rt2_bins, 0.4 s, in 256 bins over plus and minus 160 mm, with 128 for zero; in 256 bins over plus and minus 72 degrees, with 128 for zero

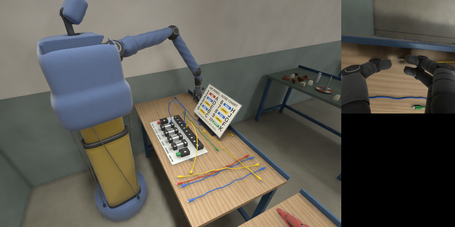R 17 -1020 876, -4 1 -100, -99 13 4, 29, tips 0 -27 158, 15 25 160, -15 25 160. Base. Camera -1199 85 1847, 70 -43 -57, -54 -84 -2

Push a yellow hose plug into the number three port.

0 128 128 115 128 128 128 206 128 128 128 128 128 128 128 128 128 128 128 128
